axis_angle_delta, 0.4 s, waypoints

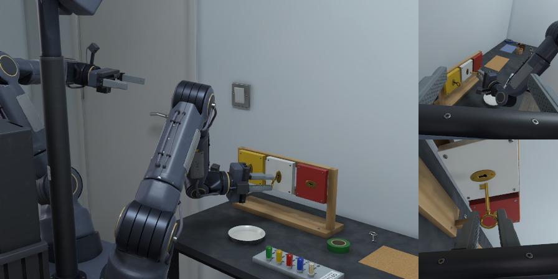R 588 -92 149, 89 -46 -8, 1 -15 99, 23. L 360 262 432, 48 -87 -13, -87 -49 1, 110. Camera -570 -1083 654, 66 71 -24, 73 -68 0

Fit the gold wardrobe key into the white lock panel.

right position: 0.2 1.1 0.1; rotation: -0.02 0.12 -0.99 11.5; gripper: 0.0
left position: 0.0 -0.1 0.0; rotation: 0.42 -0.90 -0.12 0.1
